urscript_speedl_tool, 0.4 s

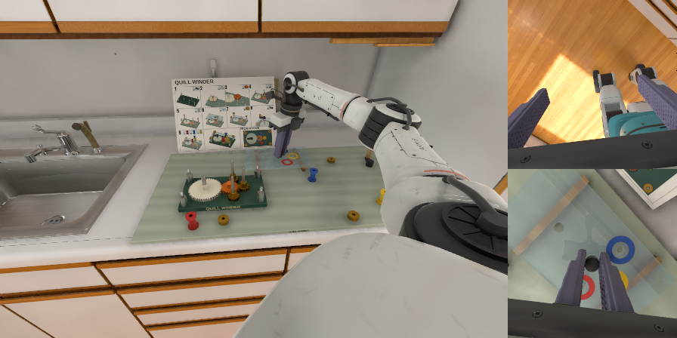R 98 397 675, -10 99 11, 74 0 67, 19. L -314 202 -83, 0 100 0, 62 0 78, 128. Base. Head -51 35. Camera 446, 0 57 82, 100 0 0

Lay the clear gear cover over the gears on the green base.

speedl(in_tool([0.023, -0.035, -0.111, 0.00, 0.12, 0.02]), a=5) # right
rq_move(255) # right
speedl(in_tool([0.000, 0.000, 0.000, 0.00, 0.00, 0.00]), a=5) # left
rq_move(0) # left
set_base([0.000, 0.000, 0.000])
set_head([0.00, 0.00])
